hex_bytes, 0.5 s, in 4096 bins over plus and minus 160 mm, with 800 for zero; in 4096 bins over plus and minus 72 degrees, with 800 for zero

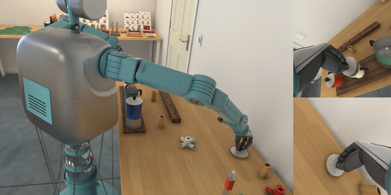R 492 697 825, 0 100 1, 90 -1 43, 10, tips 15 32 125, 21 57 125, 4 58 126. L -80 545 1304, 0 100 -5, -96 -1 -28, 10, tips 16 -34 125, 21 -61 125, 4 -57 126. Base. Camera 1532, 2 48 88, 100 -5 0

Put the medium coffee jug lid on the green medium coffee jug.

800800800800800800FFF80780F7F280080080080A7F17F47FA7FC891800808800FFF800800800800800800800800800800800800
